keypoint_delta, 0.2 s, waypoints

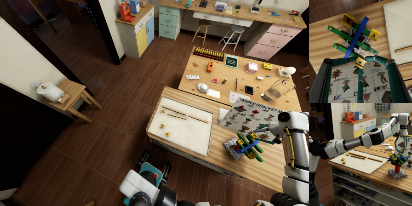R 674 732 145, -1 100 0, -38 0 93, 31, tips 0 -22 198, 20 11 199, -19 10 199. Base. Camera 932, -1 88 48, 100 1 0

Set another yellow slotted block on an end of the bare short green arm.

R501505500497501514508501487t500501500i492497498m507499498 B500500500
